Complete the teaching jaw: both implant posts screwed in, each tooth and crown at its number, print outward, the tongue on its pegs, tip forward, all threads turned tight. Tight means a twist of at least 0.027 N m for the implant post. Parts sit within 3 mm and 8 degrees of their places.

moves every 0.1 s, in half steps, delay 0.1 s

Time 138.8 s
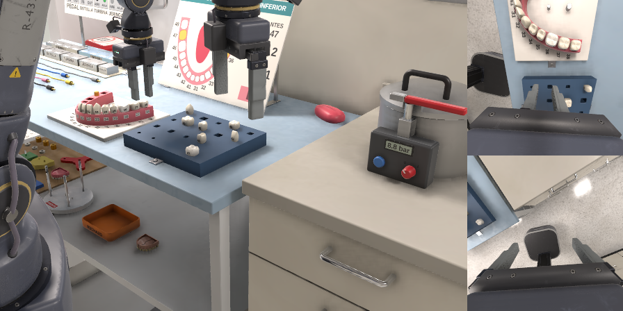C525 R500565435500600500541500409110e457485373 L449600547500600500573500568027e389504515

L617498442500492500500
L619500441500494500500
L617500442502494499500
L615506442501494497500e589546482
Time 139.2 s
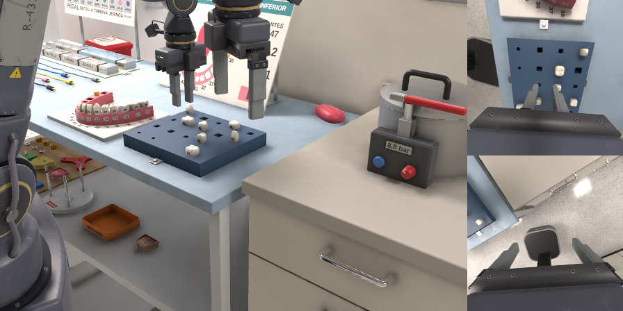C525 R501565435500600500541500409110e457485373 L474600536499600500569501572027e406509513

L610518444e589554482
L592538455499496498500
L559558470
L525566487
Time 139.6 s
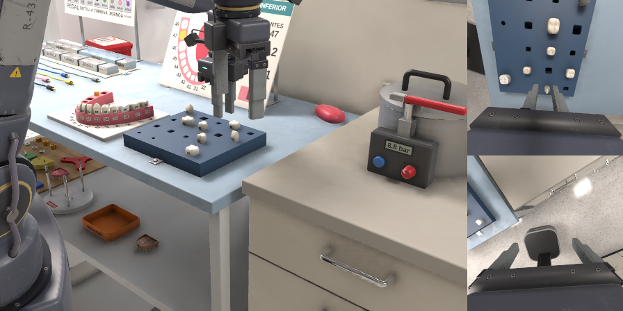C525 R501565435500600501541501409110e457485373 L494603526500600500567500574027e424519509

L505558496
L500540500
L498518501
hold
